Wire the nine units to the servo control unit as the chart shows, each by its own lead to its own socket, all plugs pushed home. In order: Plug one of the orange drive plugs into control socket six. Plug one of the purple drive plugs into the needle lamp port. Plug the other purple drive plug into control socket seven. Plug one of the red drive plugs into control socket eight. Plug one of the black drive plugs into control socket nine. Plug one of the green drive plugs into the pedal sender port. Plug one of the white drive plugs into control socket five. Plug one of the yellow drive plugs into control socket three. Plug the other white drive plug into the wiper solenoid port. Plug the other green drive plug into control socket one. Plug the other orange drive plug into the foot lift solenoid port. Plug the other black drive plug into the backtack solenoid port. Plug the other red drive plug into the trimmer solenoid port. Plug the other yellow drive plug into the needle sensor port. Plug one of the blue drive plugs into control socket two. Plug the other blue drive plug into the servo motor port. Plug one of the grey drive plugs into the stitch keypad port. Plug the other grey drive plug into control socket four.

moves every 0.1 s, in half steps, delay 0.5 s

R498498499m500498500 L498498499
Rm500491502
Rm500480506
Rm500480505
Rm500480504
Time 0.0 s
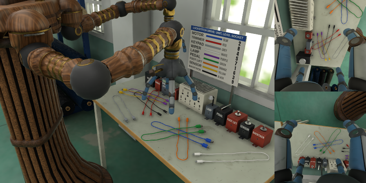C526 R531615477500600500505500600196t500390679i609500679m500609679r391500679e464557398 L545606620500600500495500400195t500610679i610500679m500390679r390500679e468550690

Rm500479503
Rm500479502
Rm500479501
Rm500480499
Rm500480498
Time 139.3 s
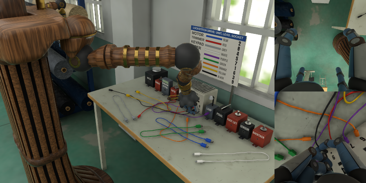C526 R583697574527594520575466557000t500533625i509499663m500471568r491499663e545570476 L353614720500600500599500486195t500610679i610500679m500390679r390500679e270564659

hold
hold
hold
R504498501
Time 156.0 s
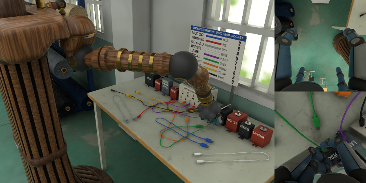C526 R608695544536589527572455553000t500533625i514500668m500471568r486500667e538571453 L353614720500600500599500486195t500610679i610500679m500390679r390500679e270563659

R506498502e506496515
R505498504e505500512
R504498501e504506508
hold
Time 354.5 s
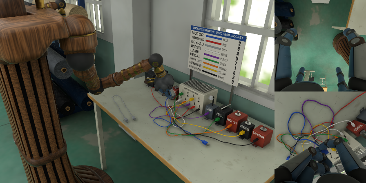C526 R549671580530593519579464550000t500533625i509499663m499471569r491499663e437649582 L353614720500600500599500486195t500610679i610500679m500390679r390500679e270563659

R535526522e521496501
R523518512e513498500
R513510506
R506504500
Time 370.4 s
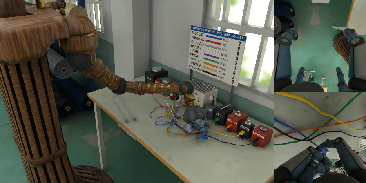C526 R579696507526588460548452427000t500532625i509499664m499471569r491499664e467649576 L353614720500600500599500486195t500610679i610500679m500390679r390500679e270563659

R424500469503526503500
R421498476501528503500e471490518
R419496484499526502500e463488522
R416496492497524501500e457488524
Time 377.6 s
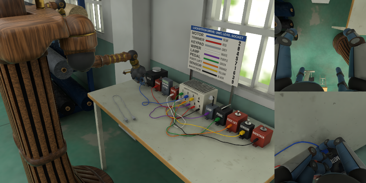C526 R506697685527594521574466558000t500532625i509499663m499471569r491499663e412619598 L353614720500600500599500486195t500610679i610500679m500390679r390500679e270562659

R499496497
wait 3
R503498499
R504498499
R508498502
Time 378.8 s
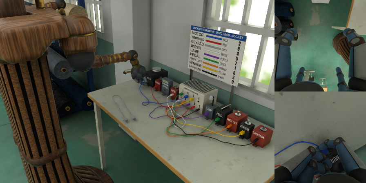C526 R507696685527594521574466558000t500532625i509499663m499471569r491499663e413619599 L353614720500600500599500486195t500610679i610500679m500390679r390500679e270562659

R505498504
R506498502e511492506
hold
R503496499503502499500
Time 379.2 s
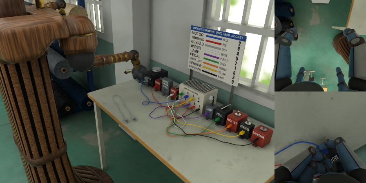C526 R509697687527594521574466558000t500532625i509499663m499471569r491499663e416618600 L353614720500600500599500486195t500610679i610500679m500390679r390500679e270562659

hold
R501498498500500500500
hold
hold
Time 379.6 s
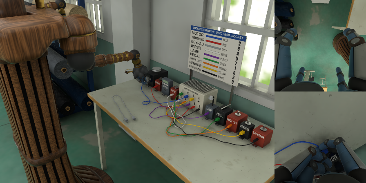C526 R510697688527594521574466558000t500532625i509499663m499471569r491499663e417617600 L353614720500600500599500486195t500610679i610500679m500390679r390500679e270563659

R497496495
R494496492
R487500487
R483500486
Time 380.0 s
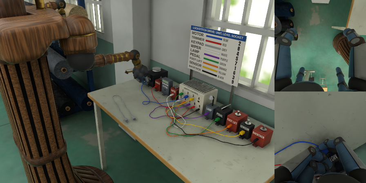C526 R510697688527594521574466558000t500532625i509498663m499471569r491498663e417617600 L353614720500600500599500486195t500610679i610500679m500390679r390500679e270563659

R487498487
R490498491
hold
hold
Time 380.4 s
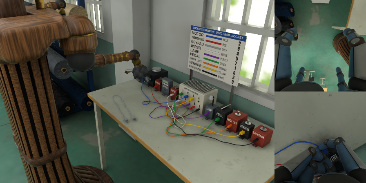C526 R509697687527594521574466558000t500532625i509499663m499471569r491499663e415618600 L353614720500600500599500486195t500610679i610500679m500390679r390500679e270563659

hold
hold
hold
R503498499
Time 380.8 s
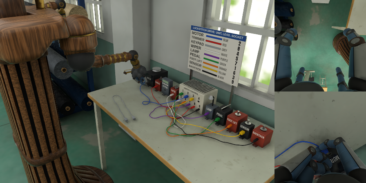C526 R506697685527594521574466558000t500532625i509499663m499471569r491499663e412619599 L353614720500600500599500486195t500610679i610500679m500390679r390500679e270563659

R506500502500502500500
R510500503
R510498503500502500500
R510498503
R508498502
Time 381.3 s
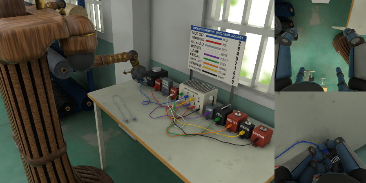C526 R507697685527594521574466558000t500532625i509499663m499471569r491499663e413619599 L353614720500600500599500486195t500610679i610500679m500390679r390500679e270563659

R508498502
R506498502
hold
hold
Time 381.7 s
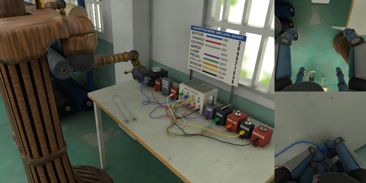C526 R509697687527594520575466557000t500532625i509499663m499471569r491499663e415618600 L353614720500600500599500486195t500610679i610500679m500390679r390500679e270563659

R501496498
hold
hold
hold
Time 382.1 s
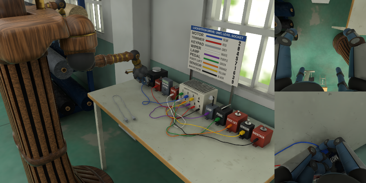C526 R510697688527594520575466557000t500532625i509499663m499471569r491499663e417618600 L353614720500600500599500486195t500610679i610500679m500390679r390500679e270563659

R503496499
R506494502
R508494502
R510494503502502501500
R509492505
R509490505
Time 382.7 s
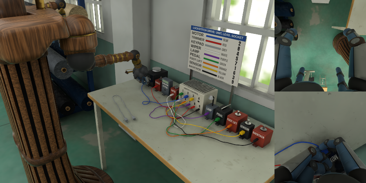C526 R510697688527594520575466557000t500532625i509499663m499471569r491499663e417618600 L353614720500600500599500486195t500610679i610500679m500390679r390500679e270563659

R511492506
R513492506
R513492506501502498500
R515494507
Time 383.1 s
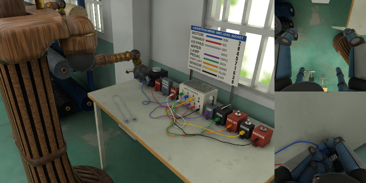C526 R512696689527594520576466556000t500532625i509497663m499471569r491497663e419617601 L353614720500600500599500486195t500610679i610500679m500390679r390500679e270563659

R516494507
R517494506
R516494507
R516494507e521488507
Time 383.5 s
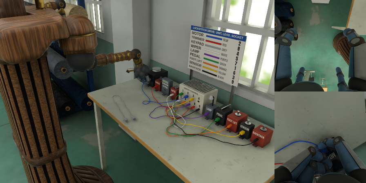C526 R512696690527594520576466556000t500532625i509494663m499471569r491494663e421617601 L353614720500600500599500486195t500610679i610500679m500390679r390500679e270563659

R515494505503502499500
R515496505
hold
hold
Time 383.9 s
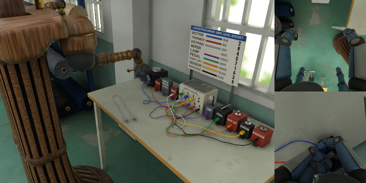C526 R514695691527594520576466556000t500532625i509492663m499471569r491492663e423616602 L353614720500600500599500486195t500610679i610500679m500390679r390500679e270563660

R510496501i492505494r509505494
R507498498
R501498496
R498498493
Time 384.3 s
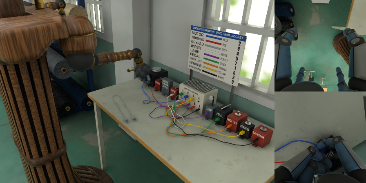C526 R514695691528594520576465555000t500532625i509491663m499471569r490491663e423615602 L353614720500600500599500486195t500610679i610500679m500390679r390500679e270563660

R494500492
R492500491i494502496r505502497
R491500489
R491500489
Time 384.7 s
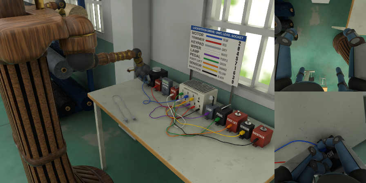C526 R514695691528594520576465555000t500532625i510492663m499471569r491491663e422616602 L353614720500600500599500486195t500610679i610500679m500390679r390500679e270563660

R492500491
hold
Ri496499497
hold
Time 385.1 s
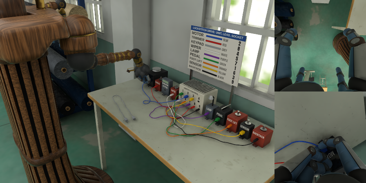C526 R513695690528594521576465555000t500532625i510496663m499471569r491496663e420616601 L353614720500600500599500486195t500610679i610500679m500390679r390500679e270563659

Rr504500497
Rr504501497
hold
hold
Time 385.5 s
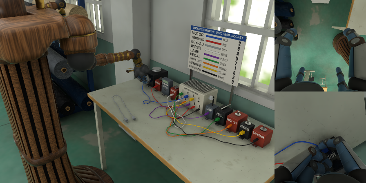C526 R512695689528594520576465555000t500532625i509496663m499471569r491496663e419617601 L353614720500600500599500486195t500610679i610500679m500390679r390500679e270563659

Ri502500500r498500500
Ri502502500r498502500
Ri502503500r498503500
Ri503502501r497502501
Ri503500501r497500501
Ri504499503r496499503
Ri504500503r496500503
Ri504501503r496501503
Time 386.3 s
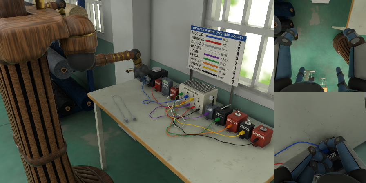C526 R512696689528594520576465555000t500532625i511499663m499471569r490499663e419617601 L353614720500600500599500486195t500610679i610500679m500390679r390500679e270563659

Ri504501502r496501503
Ri504501502r496501502
Ri504501502r496501502
Ri504501502r496501502
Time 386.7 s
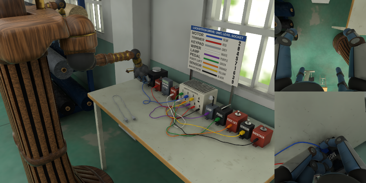C526 R512696689528594520576465555000t500532625i515498665m499471569r486498665e419617601 L353614720500600500599500486195t500610679i610500679m500390679r390500679e270563659

R499496497i505500503r495500503
R492486493i505500503r495500503
R484470484i505500503r495500503
R475446469500504500500i504500502r495500503e454482498
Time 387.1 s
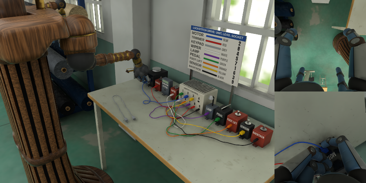C526 R512696689528594520576465555000t500532625i520500668m499471569r481500668e419617601 L353614720500600500599500486195t500610679i610500679m500390679r390500679e270563659

R466426449500510500500i503500502r496500502e435476493
R469422429500520500500i502500502r496500502e428480487
R475432414498530499500r497500502e432484484
R479450403498538499500i502500501e437490481
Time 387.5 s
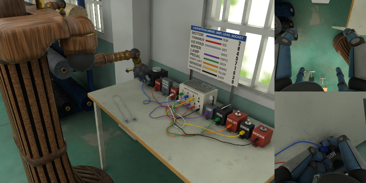C526 R510693688528594521576465555000t500532625i525500671m499471569r476500671e415616601 L353614720500600500599500486195t500610679i610500679m500390679r390500679e270563659

R481464397498546499500i502500501r498500501e440498476
R483480398497550497500r498500501e449504475
R484492400497552497500i501500501
R484498402496554499500i501500501r499500501
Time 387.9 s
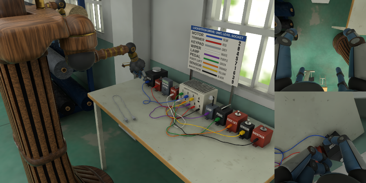C526 R503676671531593517584464541000t500532626i528500673m499471569r471500674e399612598 L353614720500600500599500486195t500610679i610500679m500390679r390500679e270562659

R484500400496554499500i501500501r499500501
R485500403496552499500i501500501r499500501e472504482
R485500403496552499500i501500501r499500501e474502483
R483500404496552499500i501500501r499500501e478504484
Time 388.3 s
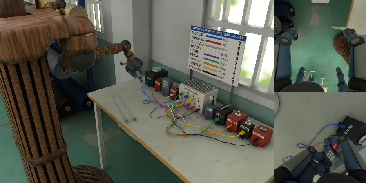C526 R499672649537593504593463507000t500532626i530500674m499471569r469500675e386612592 L353614720500600500599500486195t500610679i610500679m500390679r390500679e270562660

R485500403497552497500i501500501r499500501e482506486
R485500403496554499500i501500501r499500501e486502491
R485500403496554499500i501500501r499500501e491498495
R485500403496552499500i501500501r499500501
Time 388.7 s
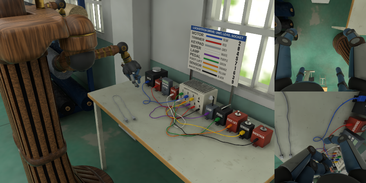C526 R495672628536593490588462472000t500532625i531500676m499471569r468500676e379614587 L353614720500600500599500486195t500610679i610500679m500390679r390500679e270562660

R484504400496552499500i501500501r499500501
R485512396496548499500i501500501r499500501
R485520396496544501500i501500501e496508494
R485532403497536501500i501500501e497514491
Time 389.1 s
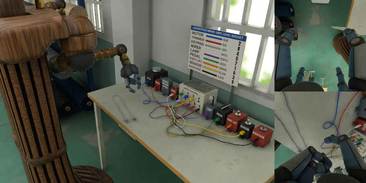C526 R492672607531592476571461441000t500532626i533500677m499471569r467500678e375614584 L353614720500600500599500486195t500610679i610500679m500390679r390500679e270562660

R487544418497528501500i501500501e495518488
R491550444498516499500
R495548471498508499500
R498536487
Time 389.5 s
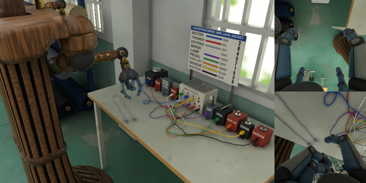C526 R488676585521591465547460421000t500532625i534500678m499471569r465500679e373616582 L353614720500600500599500486195t500610679i610500679m500390679r390500679e270563660

R499522496
hold
hold
hold
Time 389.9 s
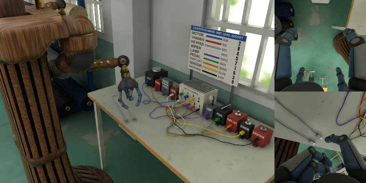C526 R486686575517591462538459417000t500532625i535500679m499471569r465500679e372621579 L353614720500600500599500486195t500610679i610500679m500390679r390500679e270562660

hold
R501500498
hold
hold
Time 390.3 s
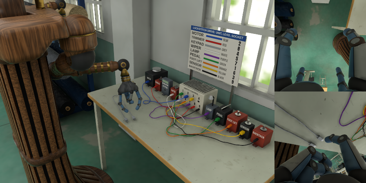C526 R486688575517591462538458417000t500532626i535500679m499471569r465500679e373622578 L353614720500600500599500486195t500610679i610500679m500390679r390500679e270562660

hold
R504512499500504500500
R508526502500508500500
R510540503500508500500
R508544502502506501500
R504536501
R500522500
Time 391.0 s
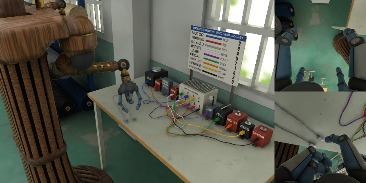C526 R486689575517591462537458417000t500532625i535500679m499471569r465500679e373623579 L353614720500600500599500486195t500610679i610500679m500390679r390500679e270562660

hold
R499502497
R499500497500500500500
hold
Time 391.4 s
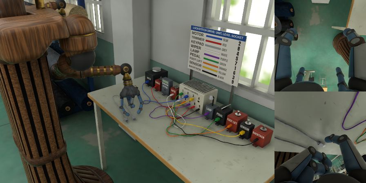C526 R488698577515591461533459415000t500532625i535500679m499471569r465500679e377626579 L353614720500600500599500486195t500610679i610500679m500390679r390500679e270562660

hold
Ri499500500r501500500
hold
Ri498500499r502500499
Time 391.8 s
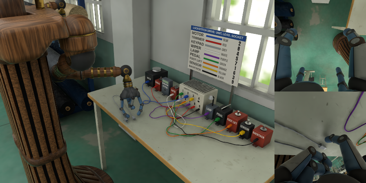C526 R488699576515591461533459415000t500532625i535500679m499471569r465500679e377627579 L353614720500600500599500486195t500610679i610500679m500390679r390500679e270562660

Ri498500499r502500499
Ri498500499r502500499
Ri498500499r502500499
Ri498500499r502500499
Ri498500499r502500499
Ri498500499r502500499
Ri498500499r502500499
Ri498500499r502500499
Ri498500499r502500499
R499502496i483500491r517500491
R498516493500502500500i483500491r517500491
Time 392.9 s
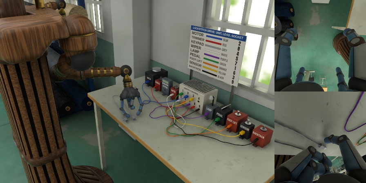C526 R488699577515591461533459415000t500532625i530500677m499471569r470500676e377627579 L353614720500600500599500486195t500610679i610500679m500390679r390500679e270562660

R495530488500504500500i483500491r516500491
R497522491i485500489r515500489
Ri485500489r515500489
R499506496i485499489r515499489
R499504496
R499500496i485498489
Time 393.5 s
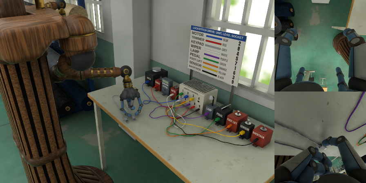C526 R487702576515591461532458415000t500532625i516500669m499471569r485500669e377628578 L353614720500600500599500486195t500610679i610500679m500390679r390500679e270562660

R499492496
R499478496498500499500
R499464496496500499500i485500489
R501454498491500495500
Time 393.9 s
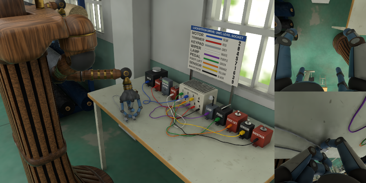C526 R487703575515591461532458415000t500532625i514501667m499471569r486501667e377628578 L353614720500600500599500486195t500610679i610500679m500390679r390500679e270562660

R500450500485500493500
R498450499481500494500e494488504
R500452500481500494500
R501462498485500495500
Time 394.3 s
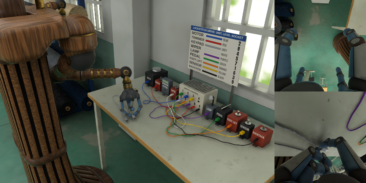C526 R487699575515590460532457415000t500532625i514499667m499471569r486499667e376627578 L353614720500600500599500486195t500610679i610500679m500390679r390500679e270562660

R501478496490500497500
R501490498
hold
hold
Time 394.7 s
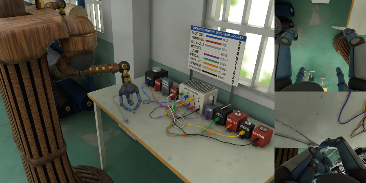C526 R487687575520583448529445422000t500532625i514500667m499471569r486499667e375625579 L353614720500600500599500486195t500610679i610500679m500390679r390500679e270563660

hold
hold
R499500496
R499502496
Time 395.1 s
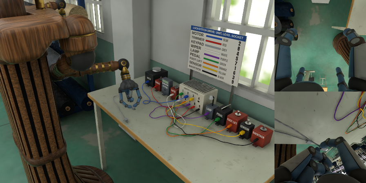C526 R487685575520582446529442424000t500532625i514500667m499471569r486499667e375625579 L353614720500600500599500486195t500610679i610500679m500390679r390500679e270563660

hold
R501500498
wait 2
R506490508500496500500
R515478524500488500500
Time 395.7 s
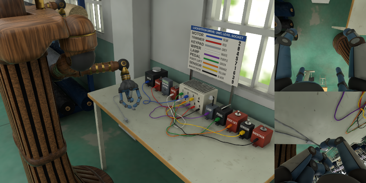C526 R487685575520582446529442424000t500532625i514500667m499471569r486499667e375625578 L353614720500600500599500486195t500610679i610500679m500390679r390500679e270563660

R527462545501474503500
R538454563503460505500e508476520
R538460563500452506500
R534470555500450506500
R531478548501450504500
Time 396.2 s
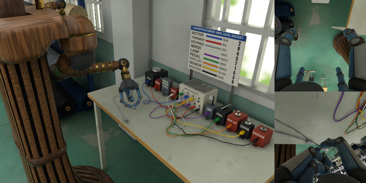C526 R490682579523582447534442426000t500532625i514500667m499471569r486499667e376625579 L353614720500600500599500486195t500610679i610500679m500390679r390500679e270563660

R527484545501450504500
R525492540498450506500e494496498
R523494539498448506500
R524496537500448506500
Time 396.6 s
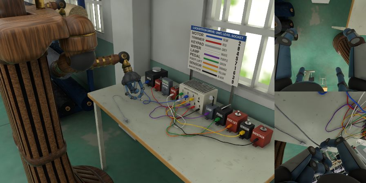C526 R497675592534583456558445440000t500532625i514500667m499471569r486499667e377621583 L353614720500600500599500486195t500610679i610500679m500390679r390500679e270563660

R523498533499450504500
R523498533499450504500
R522498535497450503500e504502501
R522500535497450503500
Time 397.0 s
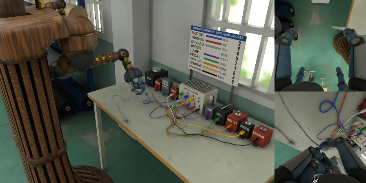C526 R504673603545585472580448471000t500532625i514500667m499471569r486499667e377620583 L353614720500600500599500486195t500610679i610500679m500390679r390500679e270562660

R522502535497450503500
R526506538497450503500
R530512543495450503500
R536526552495452503500e539516515
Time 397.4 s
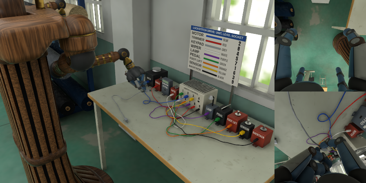C526 R510672612550586488587450504000t500532625i514500667m499471569r486499667e378621583 L353614720500600500599500486195t500610679i610500679m500390679r390500679e270562660

R540538559497456503500e549520516
R541548560497466501500e554524515
R543554556500476500500e554524514
R545552550500484500500e554520514
